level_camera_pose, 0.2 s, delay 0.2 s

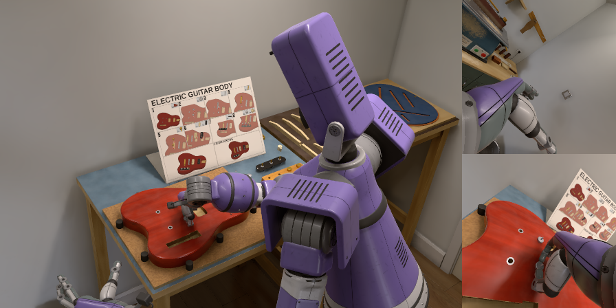R -82 1125 1217, 4 100 -1, -30 2 95, 8, tips 16 31 106, 18 62 108, 7 45 63, -10 44 55. L -257 872 765, -29 -1 96, 95 -12 29, 96, tips 15 12 123, 21 -106 124, 4 -106 125, -13 -107 122. Base. Camera 1181, 3 58 81, 100 -5 0
R480781554504600499470502595008t500500500i500500500m500500500r500500500 L436718441471499596595488529096t500500500i500500500m500500500r500500500 B500500500

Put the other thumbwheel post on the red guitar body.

R479782555503600499411503545012t500497500i500502500
